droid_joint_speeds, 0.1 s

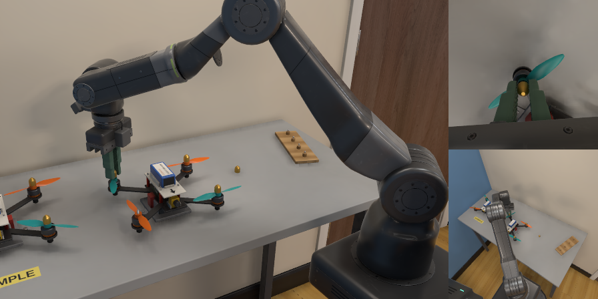R joints -45 53 58 0 69 -168, 555 402 78, 0 0 -100, 54 -84 0, 14. Torso joints 417. Camera -379 734 624, 74 -51 -45, -56 -83 3

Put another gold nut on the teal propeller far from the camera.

[0.00, -0.03, 0.04, 0.01, -0.05, 2.10, 0.92, 0.000]
